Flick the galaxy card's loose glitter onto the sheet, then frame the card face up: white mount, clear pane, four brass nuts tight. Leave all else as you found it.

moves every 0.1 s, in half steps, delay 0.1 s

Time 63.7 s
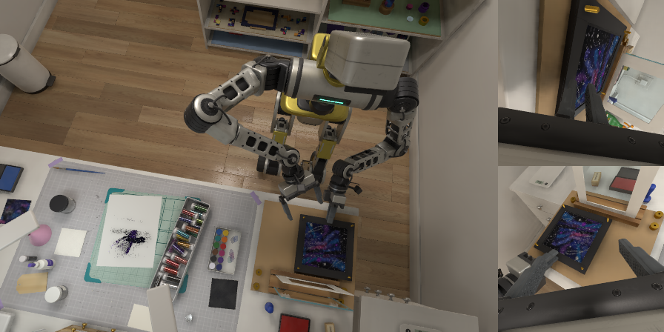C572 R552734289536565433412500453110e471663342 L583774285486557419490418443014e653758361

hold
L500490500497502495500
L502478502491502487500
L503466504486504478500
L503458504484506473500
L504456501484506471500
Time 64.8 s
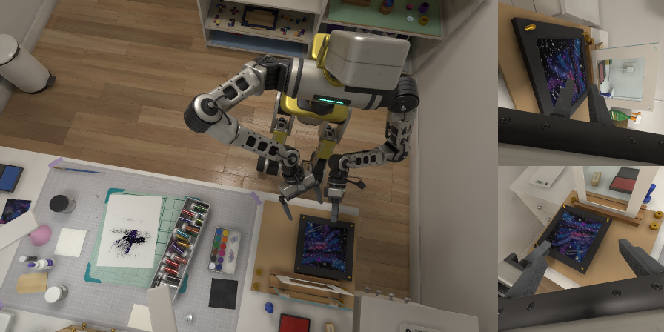C572 R552734289536565433412500453110e471663342 L584759282498539408453418466022e651756353

L500486457480506471500e503484465
L499486455480506471504
L501488455482506471500
L501488455482506471505
L499488455482506471500
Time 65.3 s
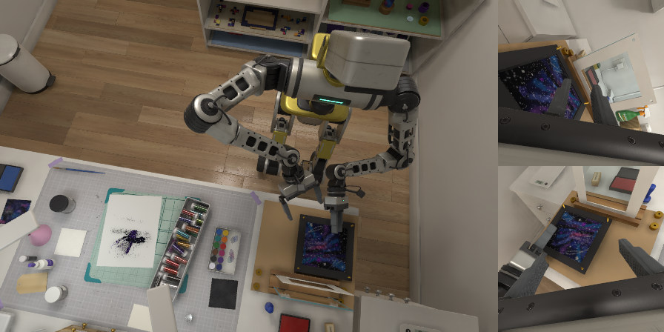C572 R552734289536565433412500453110e471663342 L584755269501520402428432485036e652752344

L497488456482508471505
L499488455482508471500
L499488455482506471504
L499490455482506471500
L497490456482506471505
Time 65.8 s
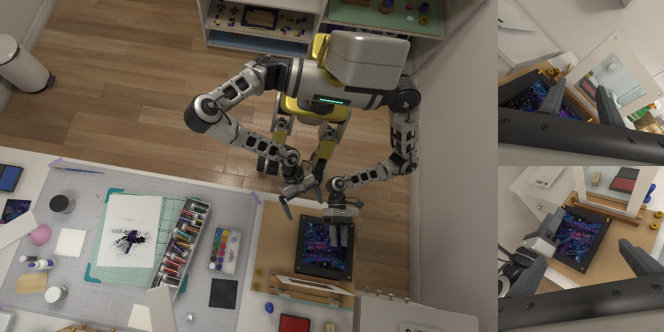C572 R552734289536565433412500453110e471663342 L584752257498503400412453500045e652748337

L497488456482506471500
L497488456484508471505
L499488455484508471500
L497488454482506471500
L491486447482506471500
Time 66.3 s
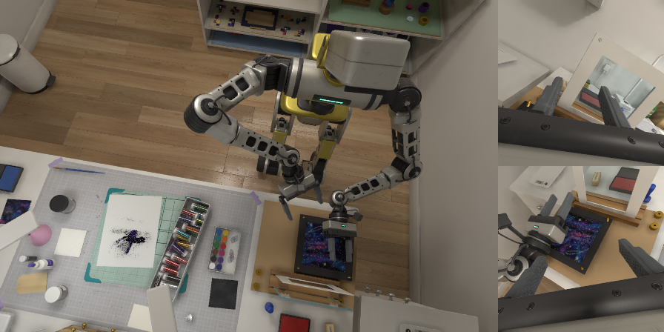C572 R552734289536565433412500453110e471663342 L583749245492489401403477510055e651744331

L488484441482506473500
L489486447486506478500
L492488461491504484500
L496494478496502491500
hold
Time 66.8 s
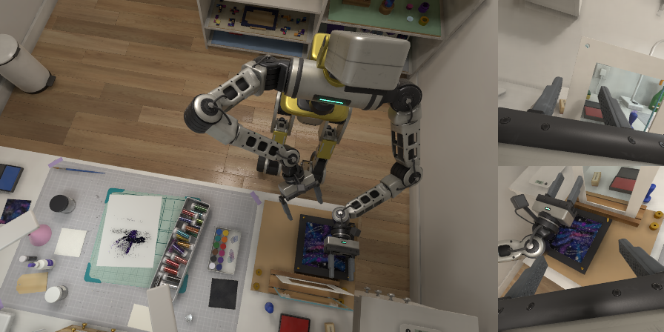C572 R552734289536565433412500453110e471663342 L581745232484479404401500516055e647740325

hold
L500500502
L500500498500500500496
L497496486502502500500
L493492473506502499500
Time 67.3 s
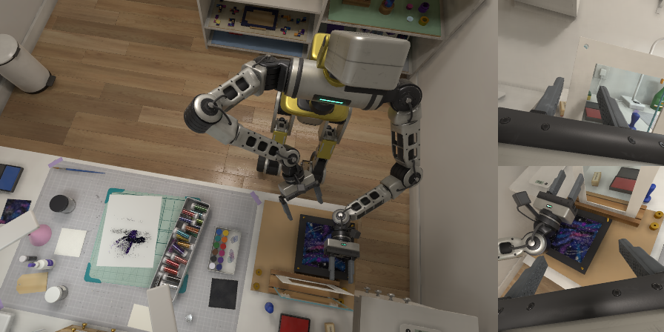C572 R552734289536565433412500453110e471663342 L580745231483480404401500517051e647740324

L494492469506502499500
L494492471504502501500
L495494474e491486484
L496494480e491488485
L498498488
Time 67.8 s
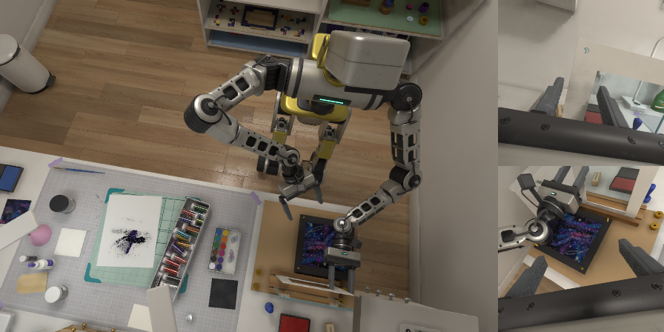C572 R552734289536565433412500453110e471663342 L579743224482483403402500518051e644737320

hold
hold
L500500500500500500468
hold
hold
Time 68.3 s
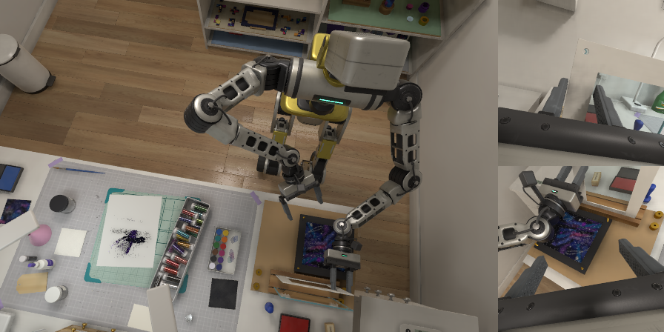C572 R552734289536565433412500453110e471663342 L579743223482483403402499518034e643736320

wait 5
L500492500
L500482500
L500470500
L502462500
L504456507506500499500
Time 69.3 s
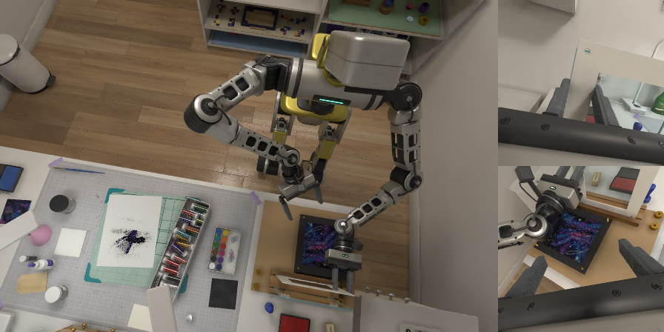C572 R552734289536565433412500453110e471663342 L579737223482483403402500518034e645735319

L508454519514500497500
L513470524524498497500
L515492526530498496500
L517504525533498493500
L517510523535500493500
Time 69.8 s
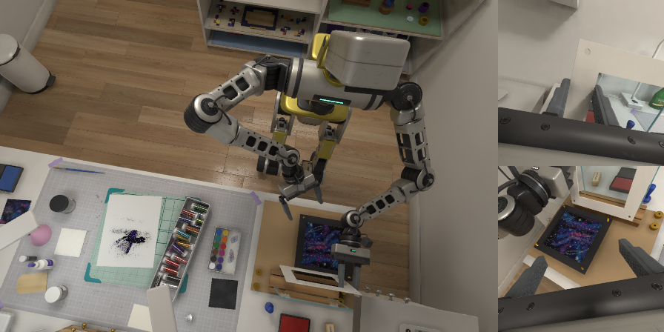C572 R552734289536565433412500453110e471663342 L582731228483502401401500517034e654729319

L516516521538500495500
L516518519536500495500
L515522515536500495500
L517526513536500495500
L519528513536498495500
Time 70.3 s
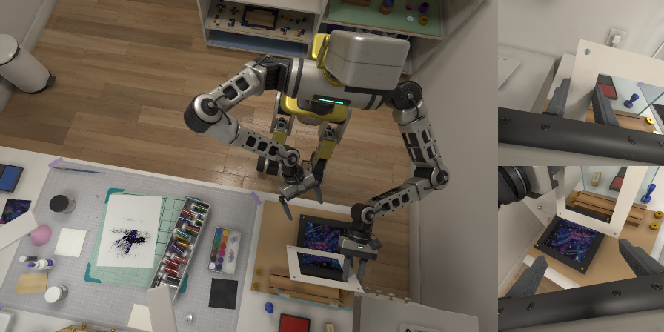C572 R552734289536565433412500453110e471663342 L586736234484536408401500517034e659721317

L517528515536498495500
L517530515538500495500
L519530515538500495500
L517532515536500495500
L517536515535500493500
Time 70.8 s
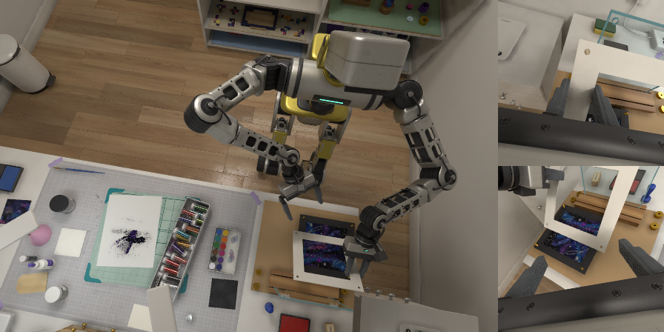C572 R552734289536565433412500453110e471663342 L591744238488565425401500516034e660716315

L517540515535500493500
L517544515536500495500
L517546515536500495500
L517546515536500495500
L518548517536500495500
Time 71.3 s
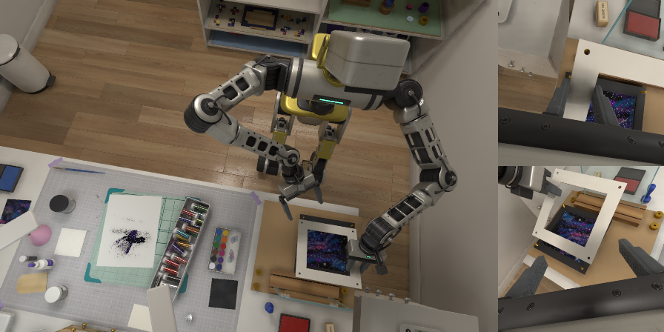C572 R552734289536565433412500453110e471663342 L596756242492587451401500517034e656715313

L516550517534500495500
L513552516529500494500
L511552512526500495500
L506544509518498496500
L501530504510500498500
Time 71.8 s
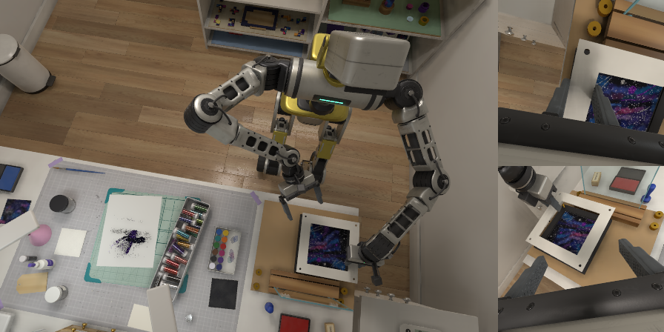C572 R552734289536565433412500453110e471663342 L600770245496597477401500517034e650717311

L500516502
L500504500500500502500
hold
L500498500
hold
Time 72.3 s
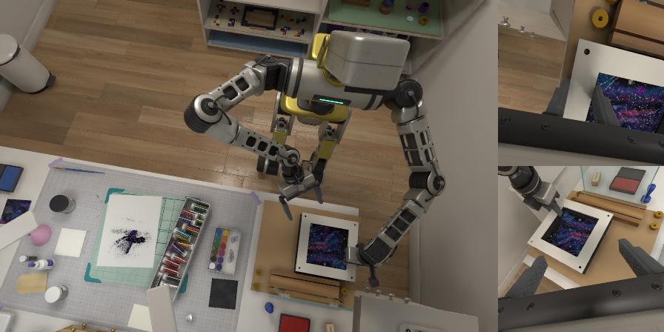C572 R552734289536565433412500453110e471663342 L600773246496598480401500516034e650718311

L500504500
L500508500
L500510500500498502500
L500510500
L500510500
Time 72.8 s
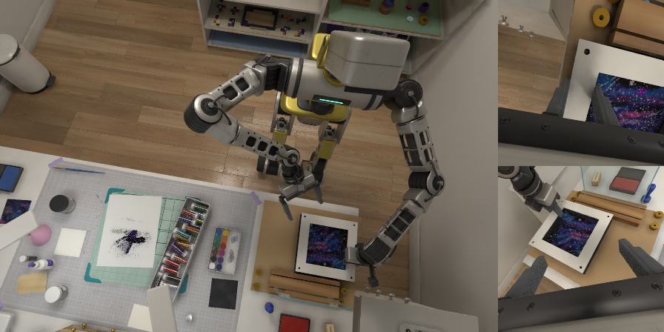C572 R552734289536565433412500453110e471663342 L600774246496598480401499516034e650719311

L500512500500500502500
L500512500
L500510500
L500510500
L500512500
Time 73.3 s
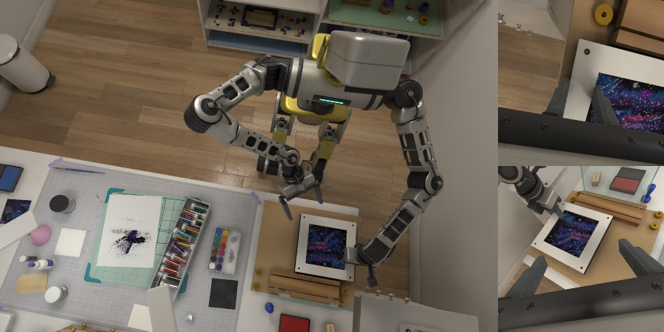C572 R552734289536565433412500453110e471663342 L600778246495598480401498516034e649720312

L500512500
L500510500
L500500500
hold
hold
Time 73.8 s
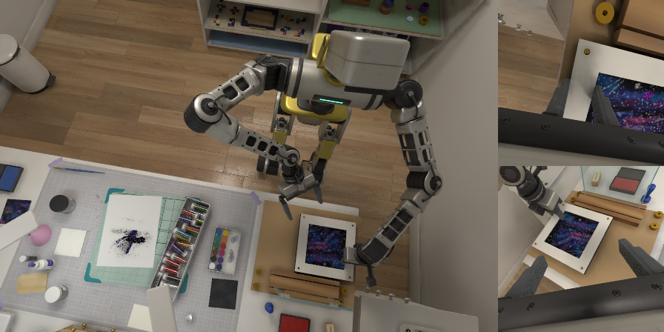C572 R552734289536565433412500453110e471663342 L600778246495598480401498516034e649720312

hold
hold
hold
L500500500500500500512
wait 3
L500490500
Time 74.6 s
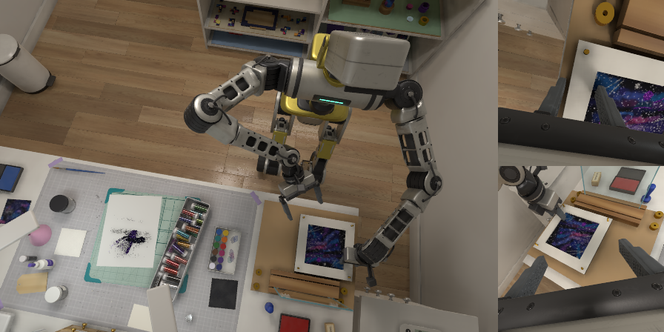C572 R552734289536565433412500453110e471663342 L600778246495598480401498516046e649720312

L500474500
L498452502500498500500
L496434503500496500500
L489430504502486502500
L476438505505470503500
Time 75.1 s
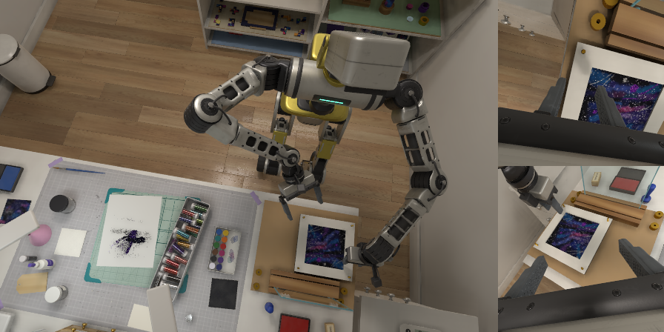C572 R552734289536565433412500453110e471663342 L598763246496598480400497507046e650715310

L464448505507460503497
L458452506507454503500
L458454506507452503500
L458454506507452503500
L458454506507452503500
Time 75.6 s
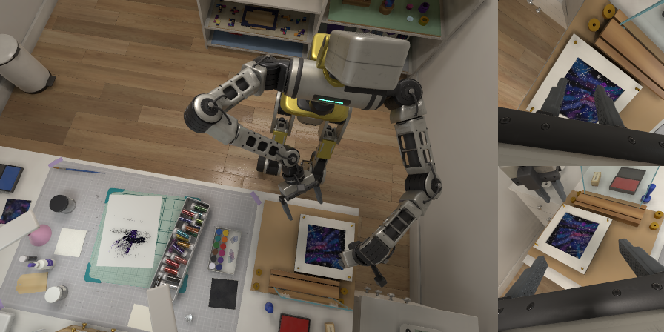C572 R552734289536565433412500453110e471663342 L588751248500599485405495468043e639711305

L459454508505452503500
L459454508505452505496
L456454507507452505500
L456454507507452503500
L456454507507452503500
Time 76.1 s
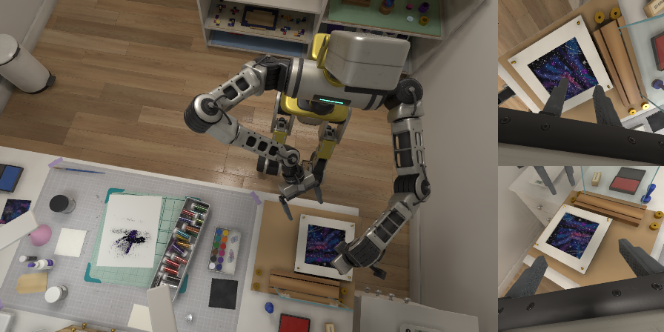C572 R552734289536565433412500453110e471663342 L577739250502600491429495430039e626704302

L458454506507452505497
L457454509507454505500
L457454509505454503500
L456452507505452503500
L460458506505458503500
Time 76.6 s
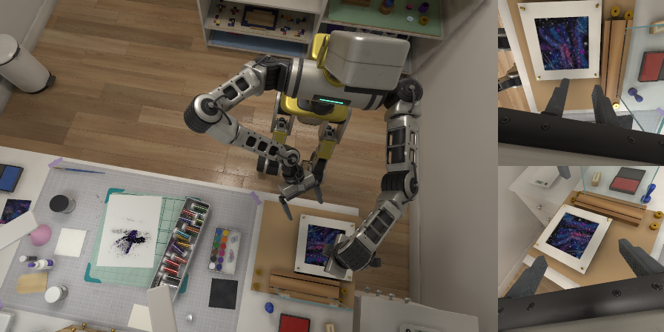C572 R552734289536565433412500453110e471663342 L564725252500600498471498404036e611695302

L471468506505468503500
L482482504502480502497
L492492500500490500497
L498498498500498500500
hold
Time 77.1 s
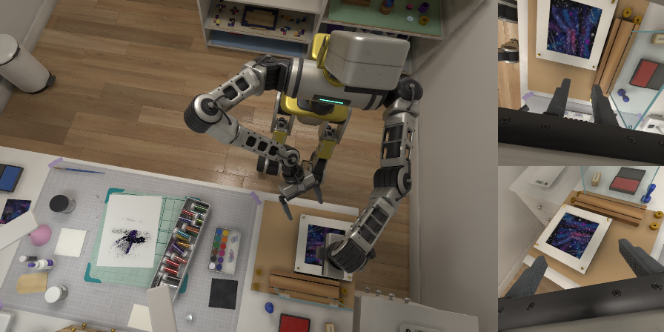C572 R552734289536565433412500453110e471663342 L560721253500600500484500401033e606690304

hold
hold
hold
B504500500
B516500500
B532500500
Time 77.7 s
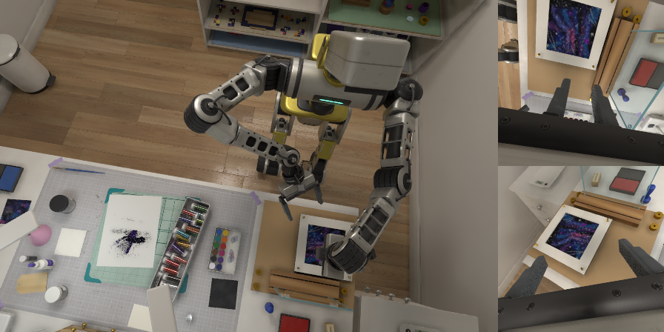C572 R551734287536565433412500453110e471663339 L560721251500600500483500401033e605690301

B545500500
B553500500
B553500500
B548500501
B536500501
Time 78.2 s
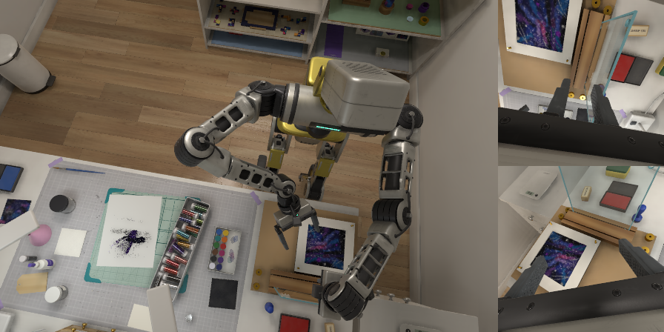C572 R547734260536566434412500452110e466663313 L555722224500600500484500401033e601690275

B521500500
hold
hold
hold
hold
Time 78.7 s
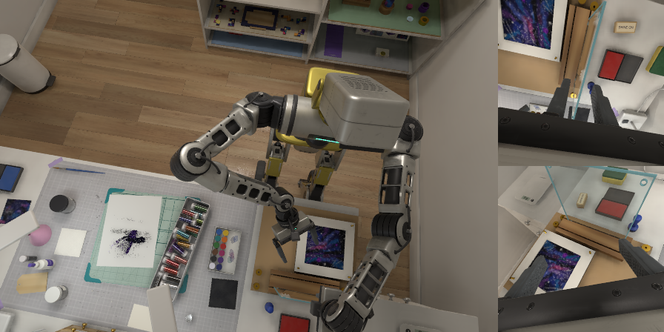C572 R546734256536565433412500452110e465663308 L555721219500600500483500401033e600690270

hold
hold
hold
L500522500
L502544500
L502550500
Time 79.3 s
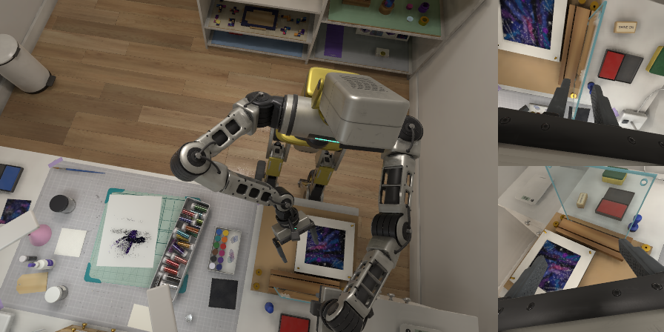C572 R546734255536565433412500452110e465663308 L555726219500600500484500401033e601693270

L502540500
L500522500
hold
hold
L500500502500500500467
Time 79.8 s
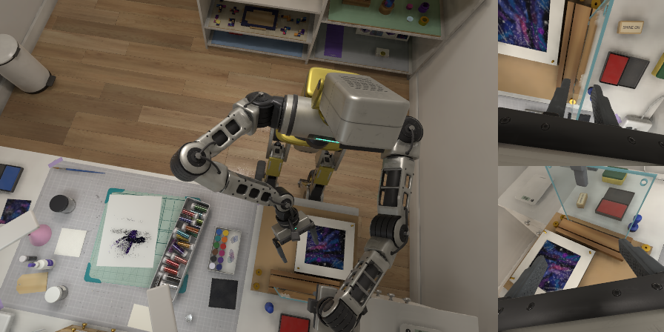C572 R546734255536565433412500452110e465663308 L555731219500600500484500401033e602697270

hold
hold
hold
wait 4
L500494500
L500488500
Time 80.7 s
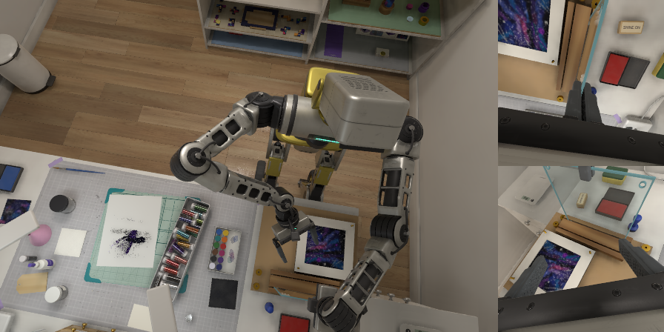C572 R546734255536565434412500452110e465663308 L555731219500600500484500401002e602697270

L500478500
L500472500
L499466504
L504466511
L530468527e551496490
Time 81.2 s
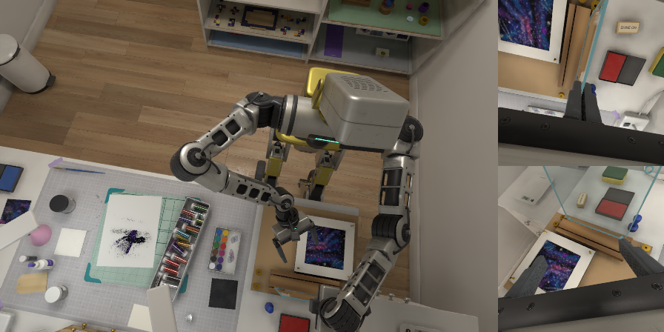C572 R546734255536565433412500452110e465663308 L555724220500600500483500401002e602694269

L552472539e587498487
L557478540e582502492
L545484532e560498496
L524494518e535498499
Le512496500
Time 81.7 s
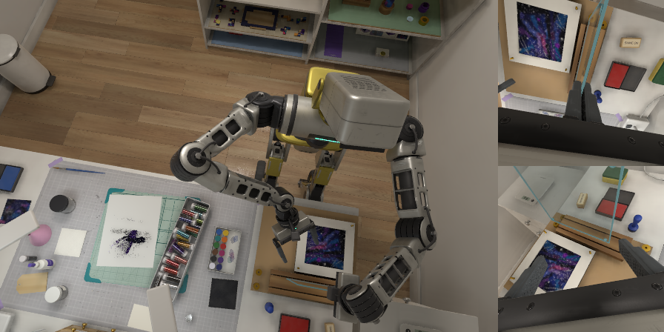C572 R546734255536565434412500452110e465663308 L567719229500600500484500401002e620694268

L500498500
hold
hold
hold
B495500500
B484500500
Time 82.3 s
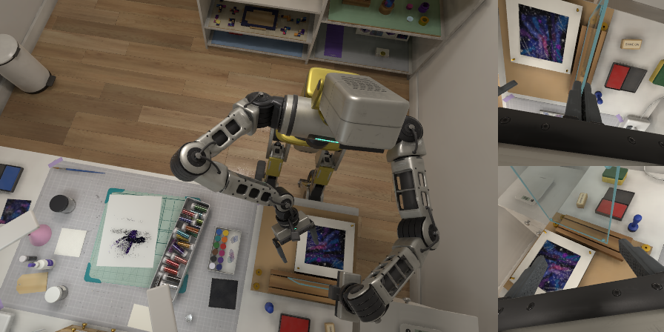C572 R546734256536566434412500452110e465663309 L567719229500600500484500401002e620693268

B469500500
B455500499
B448500499
B448500499
B455500500
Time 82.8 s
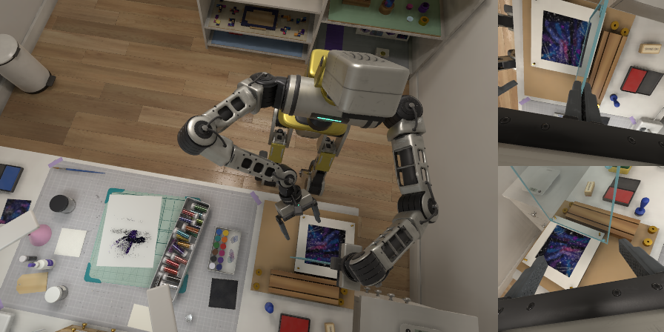C572 R550734279536565433412500453110e469663332 L570719252500600500483500401002e624693291

B468500500
B485500500
hold
hold
hold
